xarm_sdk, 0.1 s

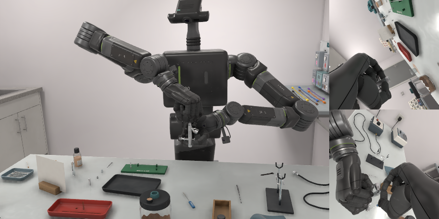R 441 -37 218, 3 5 -100, 42 90 6, 0, tips 17 38 106, 20 51 108, 7 44 66, -10 41 59, -22 41 53. L 446 -45 151, 91 -33 -24, 34 94 1, 0, tips 18 -35 106, 19 -55 108, 7 -45 62, -10 -43 56, -22 -42 51. Base. Camera 1378 -68 502, -97 -5 -24, -4 100 -4
right.set_servo_cartesian([441.3, -37.4, 218.1, 176.7, 0.3, 154.9])
right.set_gripper_position(0)
right.move_thumb(17.3, 38.2, 106.3)
right.move_index(19.9, 50.8, 107.7)
right.move_middle(6.5, 44.2, 66.4)
right.move_ring(-9.6, 41.5, 58.8)
right.move_little(-21.6, 40.8, 53.3)
left.set_servo_cartesian([446.1, -44.5, 151.2, 178.1, 76.1, 158.0])
left.set_gripper_position(0)
left.move_thumb(18.1, -35.2, 105.9)
left.move_index(18.8, -54.8, 107.6)
left.move_middle(6.6, -45.4, 62.4)
left.move_ring(-9.8, -43.5, 55.9)
left.move_little(-22.4, -42.5, 51.0)
base.move(0.0, 0.0, 0.0)

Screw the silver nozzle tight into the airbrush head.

right.set_servo_cartesian([440.4, -37.8, 219.0, 176.7, 0.8, 156.4])
right.move_thumb(17.2, 39.2, 106.3)
right.move_index(19.9, 49.8, 107.7)
right.move_middle(6.5, 44.2, 66.3)
right.move_ring(-9.7, 41.6, 58.7)
right.move_little(-21.3, 40.9, 53.2)
left.set_servo_cartesian([446.0, -44.5, 151.2, 178.2, 76.1, 158.1])
left.move_thumb(20.3, -55.3, 94.7)
left.move_index(23.7, -34.8, 90.6)
left.move_middle(6.6, -45.4, 61.9)
left.move_ring(-9.9, -43.5, 56.0)
left.move_little(-21.6, -42.1, 50.2)
